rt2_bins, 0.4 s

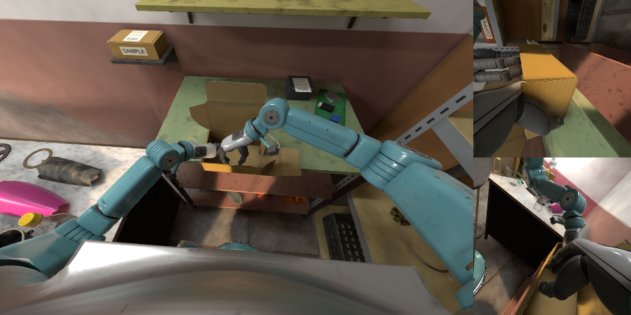R 425 35 871, -11 0 -99, 1 100 0, 29, tips 15 25 124, 21 68 125, 4 68 125. L 512 142 824, 73 9 -68, -9 100 4, 3, tips 19 -37 124, 23 -55 124, 5 -56 124. Base. Head 4 57. Camera 140 5 1340, 54 4 -84, 7 -100 0

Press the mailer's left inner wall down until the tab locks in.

0 138 123 133 128 126 128 179 128 128 128 128 128 128 128 128 128 128 128 128 128 128 128 255 127 142 137 128 120 133 127 124 131 128 128 128 128 128
